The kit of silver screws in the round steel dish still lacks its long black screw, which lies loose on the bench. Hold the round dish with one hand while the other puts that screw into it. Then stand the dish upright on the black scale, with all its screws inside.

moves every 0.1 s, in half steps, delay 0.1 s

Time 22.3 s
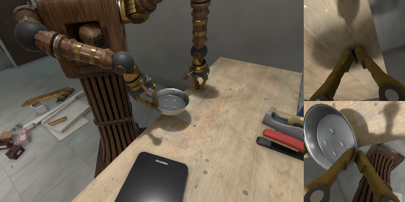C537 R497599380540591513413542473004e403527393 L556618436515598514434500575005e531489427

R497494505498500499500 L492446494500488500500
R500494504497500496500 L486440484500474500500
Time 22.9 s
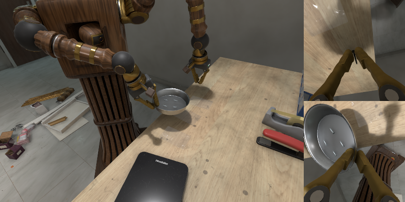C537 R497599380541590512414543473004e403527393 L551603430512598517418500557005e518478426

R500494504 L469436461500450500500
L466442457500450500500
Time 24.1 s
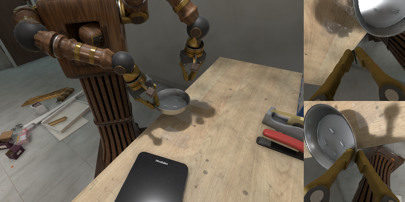C537 R497598379542590512415543472004e403527393 L531585403496598521403501477005e483476414

L451488435499450502500
L451490435499450502500
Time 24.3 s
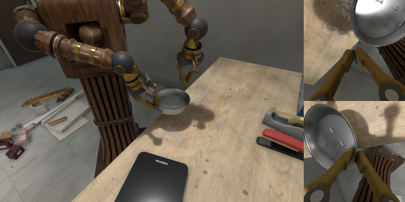C537 R497598379542590512415543472004e403527393 L527584398493598520407500464005e479478413

L451496438499450502500
L457508445497450501500e492540473
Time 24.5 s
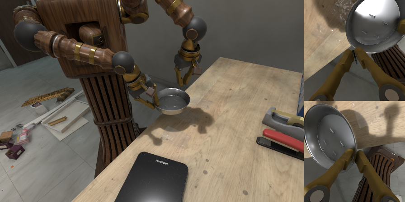C537 R497598379542590512415543472004e403527393 L523584392490598519413500451005e476480411

L464524454498452499500e508540472
L473542465498452499500
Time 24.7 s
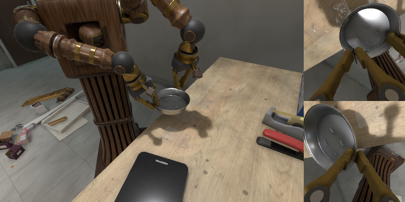C537 R497598379542590512415543472004e403527393 L520585388488598517420500439005e475481410

L479554475500456500500
L487556486499466502507
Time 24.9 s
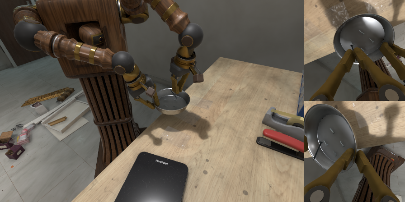C537 R497598379542590512415543472004e403527393 L518590385486598515429501429000e476484409

L491552491497476501500
L496542498
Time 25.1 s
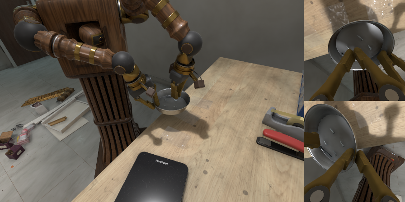C537 R497598379542590512415543472004e403527393 L517594384484598514435500424004e478486407

L497528501
hold
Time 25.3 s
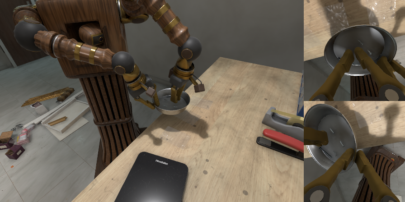C537 R497598379542590512415543472004e403527393 L517597384484598513437500422004e479488406

hold
L500498504500500500500
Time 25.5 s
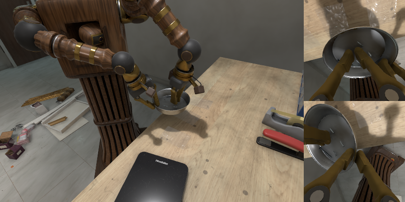C537 R497598379542590512415543472004e403527393 L517598384484598513437500422004e479488406

hold
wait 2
L497488505500500500518
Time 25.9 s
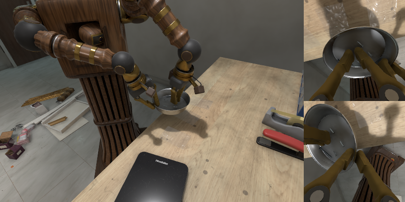C537 R497598379542590512415543472004e403527393 L517598384484598513437500422004e479488406

L497474505
L499446506
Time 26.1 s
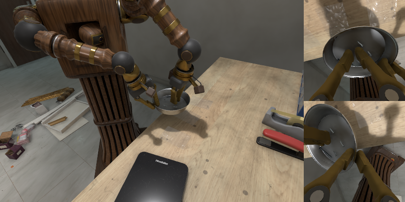C537 R497598379542590512415543472004e403527393 L517596384484598513437500422019e478487407

L502424508497500501500
L511420522490500502500
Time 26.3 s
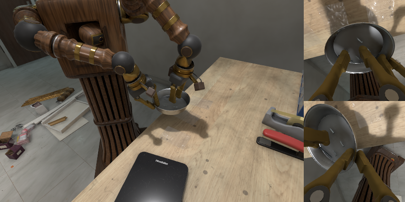C537 R497598379542590512415543472004e403527393 L517591384484598513437500422022e477484409

L522432536481500506500
L534458556470502509500e560452536
